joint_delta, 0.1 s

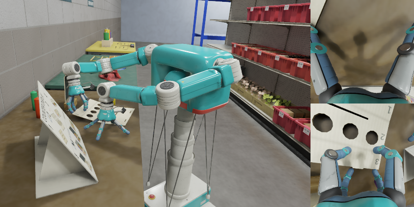R joints 57 50 -41 80 84 -92 19, 527 -272 46, -5 27 -96, 96 26 3, 75, tips 0 -42 123, 41 0 123, 0 47 124, -41 0 123. L joints 79 7 -70 60 -112 88 -161, 499 -27 -4, 7 7 -100, -67 74 0, 126, tips 0 105 99, 106 0 98, 0 -104 100, -104 0 100. Torso joints 385. Base. Camera 949 862 523, -60 -72 -35, -78 62 5

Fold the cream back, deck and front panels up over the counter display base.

R475520519526533542505483t500500500i500500500m500486498r500500500 L503482467490464503532500t500500500i496500505m500499498r499500498 T498 B500500500
